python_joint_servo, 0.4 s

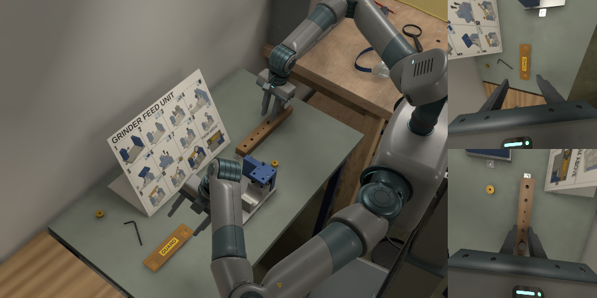R joints 104 40 -109 120 -89 74 1, 535 -171 98, 6 3 -100, 97 -22 6, 28. L joints 92 73 -80 131 -105 93 -33, 527 410 188, 37 14 -92, -93 1 -37, 77. Torso joints 728. Camera 72 1131 1487, 28 -59 -76, -88 -48 4
right.servo_j([1.809, 0.702, -1.900, 2.089, -1.557, 1.285, 0.011])
right.gripper.move(0.028)
left.servo_j([1.601, 1.273, -1.396, 2.282, -1.830, 1.629, -0.581])
left.gripper.move(0.077)
torso.move(0.728)

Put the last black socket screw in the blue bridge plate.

right.servo_j([1.768, 0.707, -1.922, 2.022, -1.534, 1.303, -0.119])
left.servo_j([1.602, 1.273, -1.396, 2.283, -1.830, 1.630, -0.580])
